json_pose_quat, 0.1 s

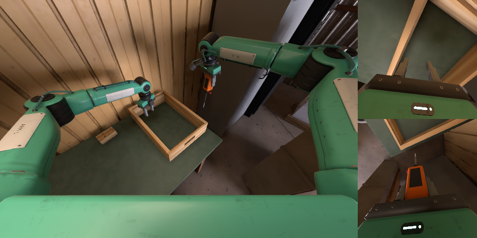R 736 -178 1184, 13 -22 -97, 86 51 0, 42. L 692 198 986, -1 1 -100, 86 -50 -2, 48. Base. Head 0 50. Camera 137 -1 1578, 64 0 -77, 0 -100 0
{"right": {"position": [0.736, -0.178, 1.184], "rotation": [0.115, 0.492, 0.861, -0.065], "gripper": 0.042}, "left": {"position": [0.692, 0.198, 0.986], "rotation": [0.008, -0.867, -0.498, 0.002], "gripper": 0.048}, "base": [0.000, 0.000, 0.000], "head": [-0.001, 0.873]}

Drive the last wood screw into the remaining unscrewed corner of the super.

{"right": {"position": [0.735, -0.178, 1.185], "gripper": 0.032}, "left": {"position": [0.691, 0.198, 0.986], "rotation": [0.007, -0.867, -0.498, 0.001]}, "base": [0.005, -0.022, -0.109]}
